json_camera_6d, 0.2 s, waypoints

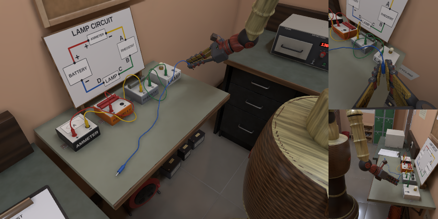R 131 -219 1120, -76 26 59, 11 -85 51, 11. Base. Camera 710, 0 -75 -66
{"arm": {"position": [0.131, -0.219, 1.120], "rotation": [-0.639, -0.454, -0.621, 0.107, -0.852, 0.513], "gripper": 0.011}, "base": [0.000, 0.000, 0.000]}

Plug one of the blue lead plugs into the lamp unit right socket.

{"arm": {"position": [0.104, -0.240, 1.135], "rotation": [-0.420, -0.646, -0.637, 0.370, -0.763, 0.529], "gripper": 0.000}, "base": [0.000, 0.000, 0.000]}
